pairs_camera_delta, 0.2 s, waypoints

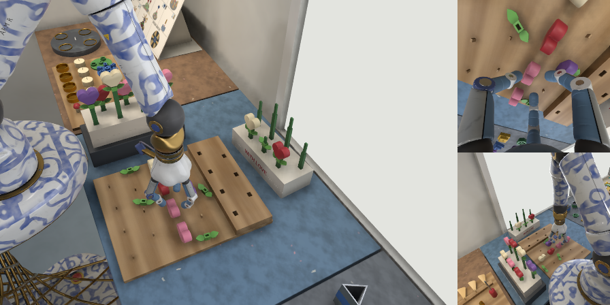R -131 108 896, -3 70 71, 90 -29 33, 44, tips 0 -30 146, 26 14 146, -26 15 146. Base. Camera 792, 4 -70 -71

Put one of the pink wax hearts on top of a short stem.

position x=+1 y=+0 z=-1 grip=-1 thumb thumb_x=+0 thumb_y=+0 thumb_z=+0 index index_x=+0 index_y=+0 index_z=+0 middle middle_x=+0 middle_y=-1 middle_z=+0 | base forward=+0 left=+0 turn_left=+0.0
